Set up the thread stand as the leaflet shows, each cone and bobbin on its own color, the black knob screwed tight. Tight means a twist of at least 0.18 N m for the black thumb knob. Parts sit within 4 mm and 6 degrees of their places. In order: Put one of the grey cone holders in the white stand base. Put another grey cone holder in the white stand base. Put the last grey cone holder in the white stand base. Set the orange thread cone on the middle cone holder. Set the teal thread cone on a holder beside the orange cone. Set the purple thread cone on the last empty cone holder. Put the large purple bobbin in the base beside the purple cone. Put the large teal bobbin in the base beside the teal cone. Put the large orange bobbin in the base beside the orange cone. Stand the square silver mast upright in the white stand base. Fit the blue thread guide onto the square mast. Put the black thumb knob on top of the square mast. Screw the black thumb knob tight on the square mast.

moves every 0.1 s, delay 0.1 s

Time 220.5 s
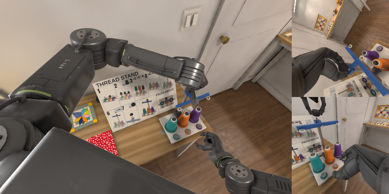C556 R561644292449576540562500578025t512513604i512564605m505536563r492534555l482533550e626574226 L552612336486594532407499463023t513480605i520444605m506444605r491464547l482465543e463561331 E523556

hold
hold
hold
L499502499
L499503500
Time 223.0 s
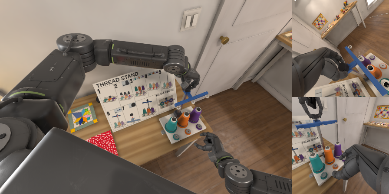C556 R561645292449576540562500578025t512513604i512564605m505536563r492534555l482533550e626574226 L550616340500600500407500463023t514480604i520443605m505444606r491464547l482465543e453564331 E523556

hold
L499499499
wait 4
Lt499490498e503488502
Le506476504
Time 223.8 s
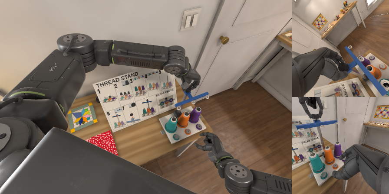C556 R561645292449576540562500578025t512513604i512564605m505536563r492534555l482533550e626574226 L550616340500600500407500463023t514480605i520443605m505444606r491464547l482465543e453564331 E523556

Le508466505
Le509465504
hold
hold
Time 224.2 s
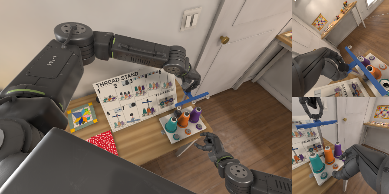C556 R561644291449576540562500578025t512513604i512564605m505536563r492534555l482533550e626574226 L550615340500600501407500463023t513480605i520443605m505444606r491464547l482465543e455555332 E523556

hold
hold
hold
L499501498
L499502498499503500500
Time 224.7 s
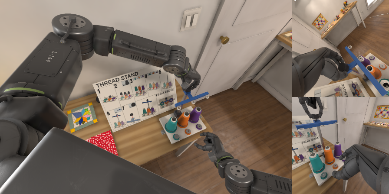C556 R561645292449576540562500578025t512513604i512564605m505536563r492534555l482533550e626574226 L550616340500600500407500463023t513480605i520443605m505444606r491464547l482465543e455552332 E523556

L499502497499518501500t500491498i499504499m500505498
L498501498499535501500
L499500500500549500500
L499499500500556499500
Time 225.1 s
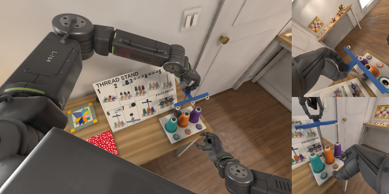C556 R561645292449576540562500578025t512513604i512564605m505536563r492534555l482533550e626574226 L550616339498600499402498482023t513480605i520443605m505445605r491464547l482465543e456552332 E523556

L500499500500559498500t500489498i500505499
L500498499499561498500t500488497i500506499m500505498
L500499498499562498500e537522494
L500499498499560498500t499491498i499504499m500504499
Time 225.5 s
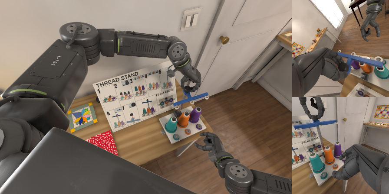C556 R561645292449576540562500578025t512513604i512564605m505536563r492534555l482533550e626574226 L550616340498600500406498533023t513480605i520443605m505445605r491464547l482465543e459558332 E523556

L500498497499545498500t500497500i499501500m500501500
Lt500501500i500499500m500499500
Lt500502500i500499500m500499500
Lt500502500i500498500m500498500
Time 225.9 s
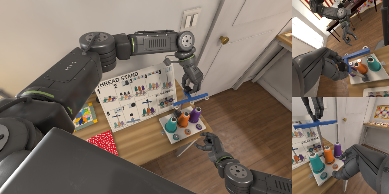C557 R561645291449576540562500578025t512513604i512564605m505536563r492534555l482533550e625574226 L550617339500600500434500576025t514481605i520442606m505444605r491464547l482465543e469562330 E523556

Lt500502500i500498500m500497500
Lt500504500i500495500m500494500r500501501l500500501
Lt499502500r501502503
Lm500496500r500501505l501502504
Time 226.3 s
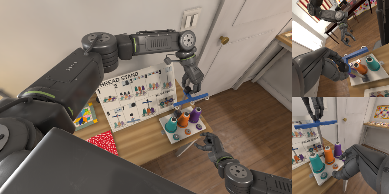C556 R561645291449576540562500578025t512513604i512564605m505536563r492534555l482533550e626574226 L550616339500600500437500578030t514483605i520440606m505441605r491465547l482465543e471562330 E523556

Lr500501504l501503504
Ll501502505
Lr500500502
Lr500500502
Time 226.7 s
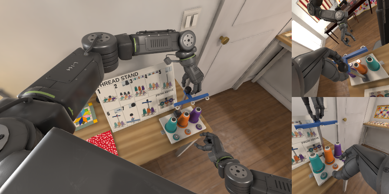C557 R561645291449576540562500578025t512513604i512564605m505536563r492534555l482533550e626574226 L550616339500600500437500578035t513485605i520437606m505437605r491466552l482467547e471562330 E523556

Ll500500501
Lr500500502l500500501
Ll500500501
hold
Lr500500501
L499500499
L500500498500497500500t500502500i500498500m500498500
L500500498501478500500t500503500i500497500m500497500
L499500499501455500500e463491506
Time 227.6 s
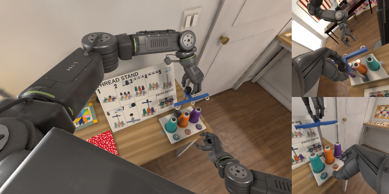C557 R561645291449576540562500578025t512513604i512564605m505536563r492534555l482533550e626574226 L550617339500600500436500577037t513485605i520436606m505436605r492466555l482467550e470562330 E523556

L498500499501438500500
L498498499500431499500e460469506
L498498497500431498500
L499498496499434497500e483481502
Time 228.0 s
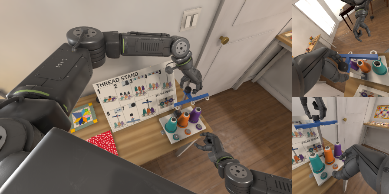C557 R561645291449576540562500578025t512513604i512564605m505536563r492534555l482533550e626574226 L550617340497600502407497536041t513487605i520434606m505434605r492466555l482467550e460558332 E523556

L500498495499435497500e491501500
L501498497500431497500e500516499
L501497500501426497500t500496500i500504500m500504500
L502496501502422497500t500494499i500503499m500502499e534513497
